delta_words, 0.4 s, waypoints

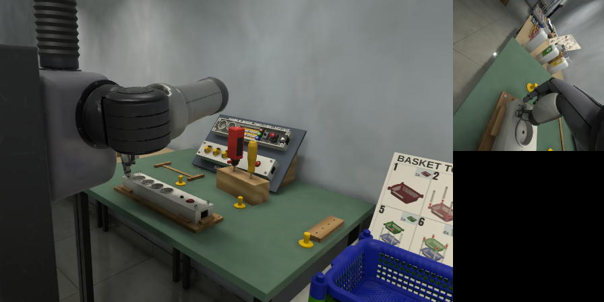R -311 367 1040, 1 100 1, -47 0 88, 10, tips 12 24 105, 12 55 106, 5 37 61, -9 34 54. Base. Camera 433, 1 26 97, 100 -5 0

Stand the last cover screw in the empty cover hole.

R up 5 tipnear 1 ccw 1 tipleft 1 open 1t500499500i500500499m500500501r500499501 B500500500
